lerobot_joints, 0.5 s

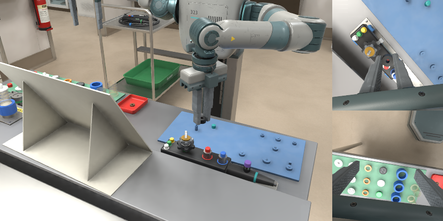R joints 22 114 -3 123 -60 95 -151, 344 -496 1131, 0 0 -100, 0 100 0, 128. L joints 99 30 -89 76 96 -98 104, 705 205 1020, -1 0 -100, -84 54 1, 25. Torso joints 661. Base. Camera 1447 462 1520, -76 -39 -52, -45 89 -1
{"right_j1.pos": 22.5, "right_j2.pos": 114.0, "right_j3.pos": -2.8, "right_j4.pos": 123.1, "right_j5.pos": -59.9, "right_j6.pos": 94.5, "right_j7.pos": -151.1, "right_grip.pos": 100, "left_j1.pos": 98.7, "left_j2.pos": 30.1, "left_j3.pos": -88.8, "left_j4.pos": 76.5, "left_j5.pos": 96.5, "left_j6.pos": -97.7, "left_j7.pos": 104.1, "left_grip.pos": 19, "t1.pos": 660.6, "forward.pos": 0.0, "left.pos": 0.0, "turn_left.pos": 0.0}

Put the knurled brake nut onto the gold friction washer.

{"right_j1.pos": 22.6, "right_j2.pos": 114.0, "right_j3.pos": -2.9, "right_j4.pos": 123.2, "right_j5.pos": -59.8, "right_j6.pos": 94.5, "right_j7.pos": -151.0, "right_grip.pos": 100, "left_j1.pos": 97.1, "left_j2.pos": 23.6, "left_j3.pos": -89.3, "left_j4.pos": 67.9, "left_j5.pos": 94.3, "left_j6.pos": -95.7, "left_j7.pos": 111.0, "left_grip.pos": 0, "t1.pos": 660.8, "forward.pos": -0.1, "left.pos": 0.1, "turn_left.pos": 0.0}
